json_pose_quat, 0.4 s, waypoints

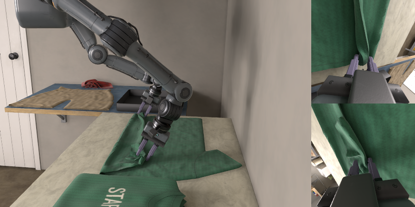R 367 -336 33, -45 14 -88, 84 -27 -47, 30. L 422 183 33, -44 13 -89, -84 27 46, 29. Base. Camera 243 -1421 546, 15 95 -27, 99 -15 0
{"right": {"position": [0.367, -0.336, 0.033], "rotation": [0.195, -0.782, -0.573, 0.145], "gripper": 0.030}, "left": {"position": [0.422, 0.183, 0.033], "rotation": [0.145, 0.572, -0.785, -0.190], "gripper": 0.029}, "base": [0.000, 0.000, 0.000]}

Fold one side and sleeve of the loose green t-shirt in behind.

{"right": {"position": [0.432, -0.356, 0.049], "rotation": [0.078, -0.803, -0.588, 0.063]}, "left": {"position": [0.487, 0.163, 0.048], "rotation": [0.063, 0.587, -0.803, -0.079]}}
